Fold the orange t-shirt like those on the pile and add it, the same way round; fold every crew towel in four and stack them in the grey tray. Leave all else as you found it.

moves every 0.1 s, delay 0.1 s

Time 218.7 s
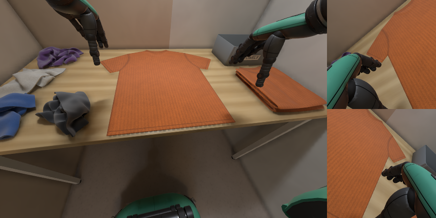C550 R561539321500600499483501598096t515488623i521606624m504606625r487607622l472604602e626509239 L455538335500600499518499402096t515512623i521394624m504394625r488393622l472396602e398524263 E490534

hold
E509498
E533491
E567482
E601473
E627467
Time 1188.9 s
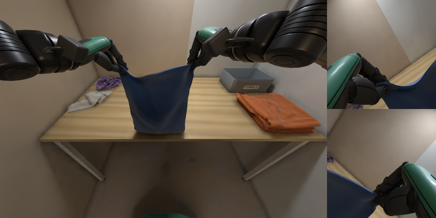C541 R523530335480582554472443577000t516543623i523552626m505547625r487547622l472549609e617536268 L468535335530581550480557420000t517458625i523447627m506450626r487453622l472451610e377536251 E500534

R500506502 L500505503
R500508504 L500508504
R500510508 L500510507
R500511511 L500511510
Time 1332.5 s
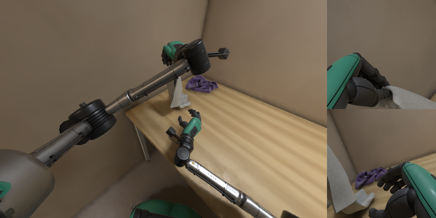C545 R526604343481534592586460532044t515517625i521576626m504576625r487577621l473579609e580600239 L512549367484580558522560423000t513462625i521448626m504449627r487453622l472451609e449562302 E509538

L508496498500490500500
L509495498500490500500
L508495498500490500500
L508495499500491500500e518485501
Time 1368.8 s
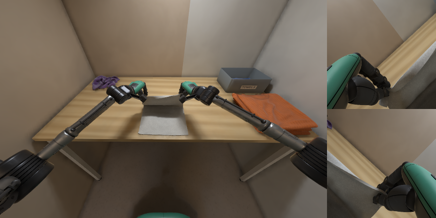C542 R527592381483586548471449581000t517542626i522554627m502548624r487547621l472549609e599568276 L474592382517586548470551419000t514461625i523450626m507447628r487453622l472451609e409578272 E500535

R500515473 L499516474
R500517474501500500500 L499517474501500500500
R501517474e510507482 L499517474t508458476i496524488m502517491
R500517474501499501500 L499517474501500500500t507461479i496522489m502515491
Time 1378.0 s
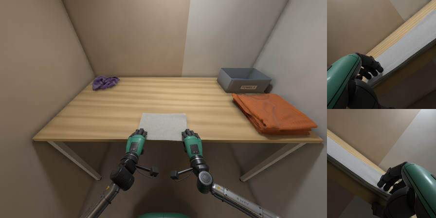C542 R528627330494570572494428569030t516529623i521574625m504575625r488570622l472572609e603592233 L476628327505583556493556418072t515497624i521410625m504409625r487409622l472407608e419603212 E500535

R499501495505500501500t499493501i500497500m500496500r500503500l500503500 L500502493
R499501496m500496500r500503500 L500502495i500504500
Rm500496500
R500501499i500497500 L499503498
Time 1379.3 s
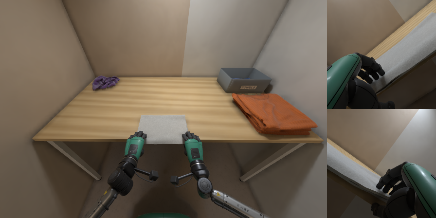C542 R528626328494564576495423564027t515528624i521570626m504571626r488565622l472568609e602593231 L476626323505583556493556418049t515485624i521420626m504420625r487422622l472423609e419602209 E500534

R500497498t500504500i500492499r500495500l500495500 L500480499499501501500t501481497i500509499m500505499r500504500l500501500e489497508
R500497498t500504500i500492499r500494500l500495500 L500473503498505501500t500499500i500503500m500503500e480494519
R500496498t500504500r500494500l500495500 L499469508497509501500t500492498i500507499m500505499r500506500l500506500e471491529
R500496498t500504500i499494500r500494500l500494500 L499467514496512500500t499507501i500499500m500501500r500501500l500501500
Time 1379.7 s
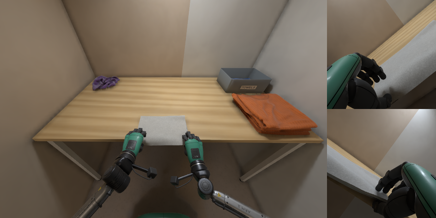C542 R528625327494564576495424564020t515532624i522565626m504570625r488560622l472562609e603592230 L476619323506584555490555417031t516473623i521428625m504426625r488426622l472424609e414601212 E500534

R500497498t500504500i499494500r500494500l500494500 L500468517495514501500r500499500l500499500
R500498498t500505500i500493500r500494500l500494500 L502471519494515502500
R500499499t500505500i500492499r500494500l500494500 L504475519494516504500
Rt500506500i500490499r500494499l500494500 L506479520494516505500
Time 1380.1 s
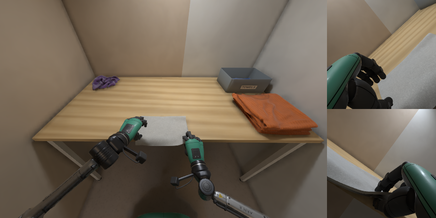C542 R528624326494565576495424564013t515537625i521560627m504570625r487552622l472554609e604592230 L476605330514588546471548417037t515479624i521427625m504427625r488426622l472424609e402594229 E500535

Rt500506499i500495498r500496499 L509481521494516505500
Rt500508499 L512484522494516504500
Rt500511497i499488497m500498500r500507500l500504500 L514486523494516504500
Rt502525489i498478493m500494498l501508500 L516490522494516505500
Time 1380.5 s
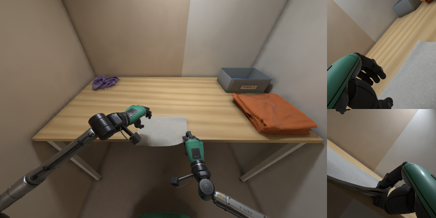C542 R528623326494565576495424564009t515540625i522560627m504570625r487548622l472549609e604592230 L480598338517592535449538423037t515480624i521427625m504427625r488426622l472424609e397585247 E500534

Rt505538477i497470487m501490496 L519493522494516505500
Rt506544472i496467484m501489496r500501500l500503500 L522497521495515506500
Rt506542473 L526500521496514506500
Rt506541474 L531503521497514507500
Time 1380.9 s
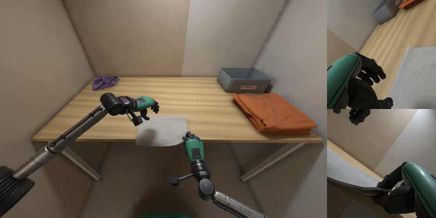C542 R528623326494564576495423564002t516544624i522558628m505563623r487554622l473556609e604592230 L488596346515596524430527434037t515480624i521427625m504427625r488426622l472424609e402580264 E500534

Rl500499500 L534504522497514507500
L537506522497514507500
L539507520497514507500
L540508518498514507500
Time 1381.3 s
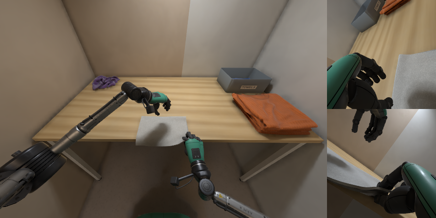C542 R528623326494564576495423564002t516544624i523559628m505563623r487554622l472555609e604592230 L502598355509598516416516448037t515480624i521427625m504427625r488426622l472424609e416577278 E500534

L538509516498513507500
L535511513498512506500
L532513510498512506500
L529516509499510505500
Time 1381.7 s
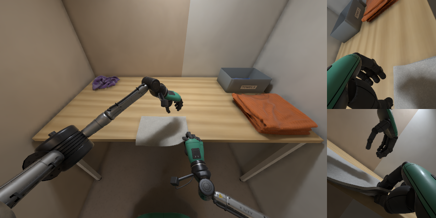C542 R528623326494564576495423564002t516544624i523559628m505563623r487554622l472555609e603592230 L515602360503599512407507463037t515480624i521427625m504427625r488426622l472424609e434571288 E500534

L525518507499509505500
L521518505499507504500
L518516504500506503500
L514514503500505502500
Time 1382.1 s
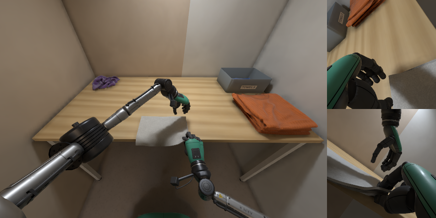C542 R528623326493564576495423564002t516544624i523559628m505563623r487554622l472555609e603592230 L526609364497599510403499477037t515480624i521427625m504427625r488426622l472424609e449566292 E500534

L510511502500504502500e517490502
L507508501500503501500e511490502
L504504501e506493502
L502502500500501500500e503497501
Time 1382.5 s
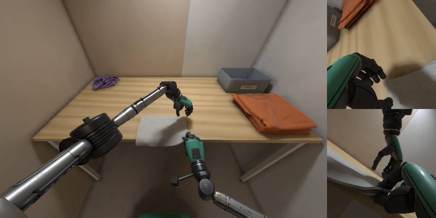C542 R528623327493564576495423564002t516544624i523559628m505563623r487554622l472555609e603592230 L530614365495599510402497482037t515480624i521427625m504427625r488426622l472424609e457562293 E500535

hold
L500500501
hold
hold
L501500499
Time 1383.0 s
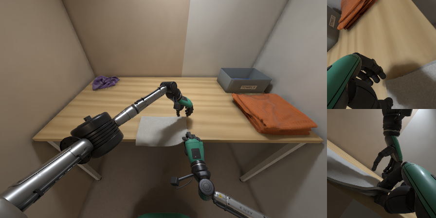C542 R528623327493564576495423564002t516544624i523559628m505563623r487554622l472555609e603592230 L530614365495599510402497483037t515480624i521427625m504427625r488426622l472424609e458561293 E500535

L502502498
L503504497e498500501
L504506496e497499501
L503507496e498500501
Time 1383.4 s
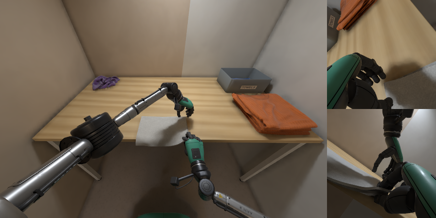C542 R528623326493564576495423564002t516544624i523559628m505563623r487554622l472555609e604592230 L531615364495599510402497483037t515480624i521427625m504427625r488426622l472424609e458561293 E500534

L502508497e499501500
L501509498e500501499
L500510499e501500500
L500509500e501500500
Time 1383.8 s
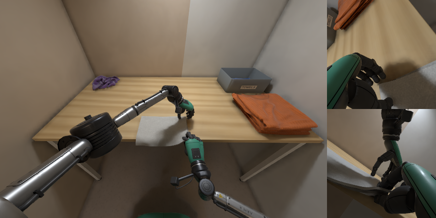C542 R528623326493564576495423564002t516544624i523559628m505563623r487554622l472555609e604592230 L532618363495599510402497483037t515480624i521427625m504427625r488426622l472424609e457561293 E500534

L500509500e501500500
L500507500e501499500
L500504500e500498500
L499502500t501500500
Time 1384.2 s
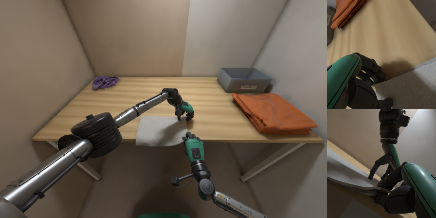C542 R528623326493564576495423564002t516544624i523559628m505563623r487554622l472555609e604592230 L532622362495599510402497483037t514480624i521427625m504427625r488426622l472424609e458561293 E500535

hold
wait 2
L498501500500500501500t501496500i500504500m500504500r500505500l500505500
L497501499
L497501499500500502500t501496500i500504500m500504500r500505500l500505500e496497502
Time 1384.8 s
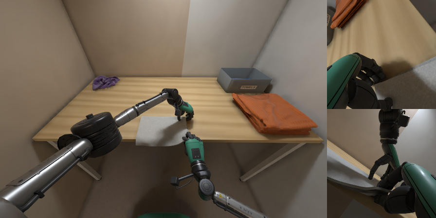C542 R528623327493564576495423564002t516544624i523559628m505563623r487554622l472555609e604592230 L532622362494599510402496483036t514479624i521428625m504427625r488427622l472425609e458561293 E500534

L497502499500499502500t501496500i500504500m500504500r500505500l500505500e497494502
L497501500500499503500i500504500m500504500r500505500l500505500e500494502
L497501500499500503500t501497500i500504500m500504500r500505500l500505500e502494501
L497502500499500504500t501497500i500504500m500504500r500505500l500505500e504494502
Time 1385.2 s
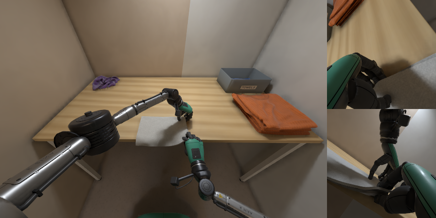C542 R528623327493564576495423564002t516544624i523559628m505563623r487554622l472555609e604592230 L530622362491599510402493482025t514473624i521433625m504433625r488434622l472432609e457559294 E500535

L497501500499499504500i500504500m500504500r500505500l500506500e504493501
L497501500499499504500t501498501i500505500m500505500r500505500l500506500
L497501500499499505500t501498501i500505500m500505500r500506500l500506500
L497501499499500505500t500497500i500505500m500505500r500506500l500506500
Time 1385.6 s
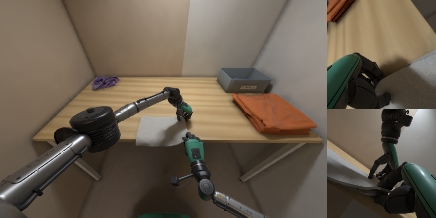C542 R528623327493564576495423564002t516544624i523559628m505563623r487554622l472555609e603592230 L529622362486599508402488481017t515470624i521437625m504437625r488439622l472438609e459556294 E500535

L497501499499500505500t500496500i500505500m500505500r500506500l500506500
L498501500499500504500t500495500i500505500m500505500r500506500l501506500
Li500506500m500505500r500506500l501506500
L499501500500500502500t501495500i500506500m500506500r500506500
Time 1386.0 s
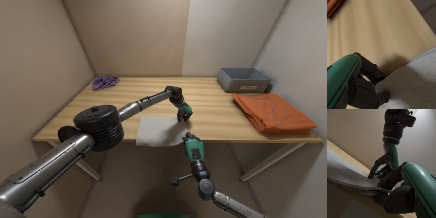C542 R528624327493564576495423564002t516544624i523559628m505563623r487554622l472555609e603592230 L528623362479598507404481481007t514466624i521443626m504443626r487448622l472447610e462555294 E500535

L499502500t501494500i500507499m500506499
Lt501498499i500508498m500507499
Lt501494498i500505498m500503498
Lt502477492i498514495m501508496
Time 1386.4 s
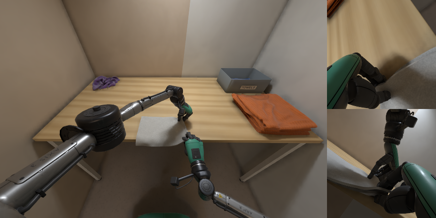C542 R528624327493564576495423564002t516544624i523559628m505563623r487554622l472555609e603592230 L528622362478597507404479481005t515467626i522447627m504446627r487453622l473451609e463555294 E500534

Lt505460483i497520491m501511494
Lt507451473i497525487m501514492
hold
hold
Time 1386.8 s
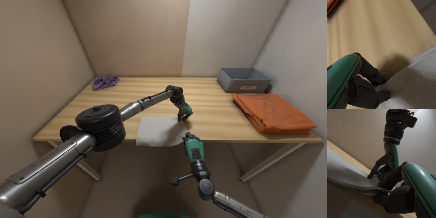C542 R528624327493564576495423564002t516544624i523559628m505563623r487554622l472555609e603592230 L528622362477597507404479481002t515465625i522449626m504447626r487453622l473451609e463555294 E500534

R500501500500500499500 Li497527486
R500500501 L500501500
R499499501500500498500 L499499500500499499500
R499498501501500497500 L499498500501499499500
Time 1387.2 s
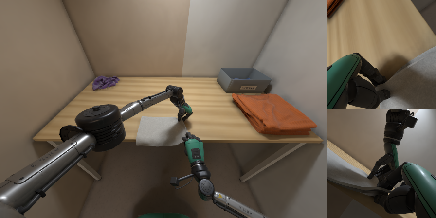C542 R528623327494564577495423564002t516544624i523559628m505563623r487554622l472555609e603592230 L528622362477597507404479481002t515465625i521448626m506447626r487453622l473451609e463555294 E500534

R499496501501500495500 L498496500
R499494501501499494500 L498494499501499499500
R499493501502499493500 L498492499502499499500m499515492
R499492501502500492500 L497491499502499499500
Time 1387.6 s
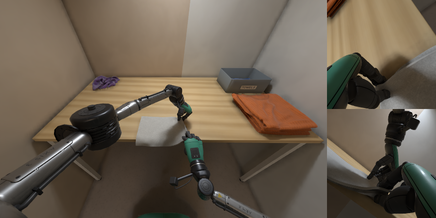C542 R528622327497563577490423563002t516544624i523559628m505563623r487554622l472555609e603592230 L527621361478597507404480480002t515465625i521448626m506447626r487453622l473451609e459555295 E500535

R498491501503500491500 L496490499502499499500
R497490501503500490500 L495489499501499498500
R496490500503499489500 L495488499501499498500
R495489500502499488500r500499500 L495486500501500498500
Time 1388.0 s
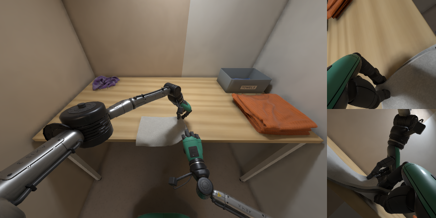C542 R527618327505560580480422560002t516544624i523559628m505563623r487554622l472555609e603592231 L526617361480598510404483478002t515464625i521448626m508447626r487453622l473451609e452554296 E500535

R494489500502499487500 L494485500500500498500
R492489499503499486500t505541474 L492485500500500498500
R492490499503499485500e498502508 L491485500500500498500
R491489500503498485500 L490486500500501497500e482494501
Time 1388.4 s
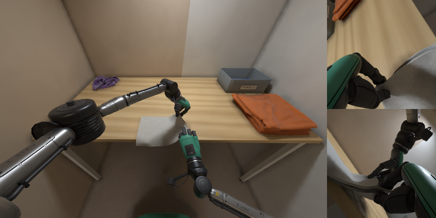C542 R525614327514555582465425557002t516544624i523559628m505563623r487553622l472555609e602593233 L523611361483598511404486477002t515464625i521448626m508447626r487453622l473451609e447552296 E500534

R490488500502498485500 L489486500500501496500
R489487500502498485500 L488486501501501496500
R489487500502498485500 L488486500501501495500
R488488500502498485500 L487488500501501495500
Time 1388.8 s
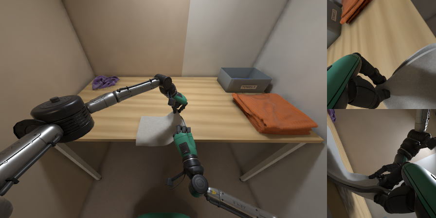C542 R522609327523549584450432553002t517544624i523559628m505563623r487553622l472555609e600593236 L520606361487599511403490478002t515464625i521448626m508447626r487453622l473451609e439550296 E500535

R487488500502498485500i495466484m500494498 L486489500501500495500
R487490500502498485500 L486490500501500495500
R487490500502498486500 L485490500501501494500
R487492500502498485500i495465484 L484490500501501493500
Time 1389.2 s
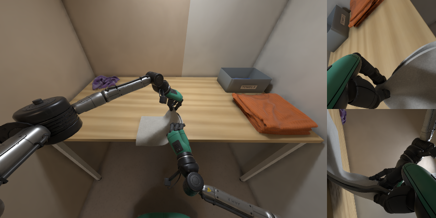C542 R517603327531539587434444549002t517544624i523559628m504562623r487553622l472555609e597595239 L514601361495599514402498479001t515464625i521447626m508447627r487453622l473451609e431550295 E500534

R487492500501498485500 L483491500501501493500
R487493499501498485500t505542474 L483492500501501493500
R486492500501497485500m500494498l500499500e492500512 L483494500501501493500
R486493500501497485500e492500513 L483496500501501494500
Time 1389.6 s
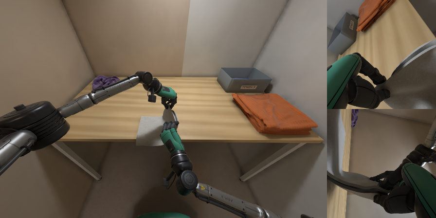C542 R513600327536532588423456547002t517543624i522559628m504562623r487553622l472555609e593597243 L509597361504599515402507480001t515464625i521447626m508447627r487453622l473451609e423552292 E500534

R486495500501498485500e490501512 L482499500501501494500
R486498499500498485500t505543473r500499500e489503511 L482501500501501494500
R485499500500498485500e489502511 L481501500501501494500
R485500500500497485500 L482502500501501494500
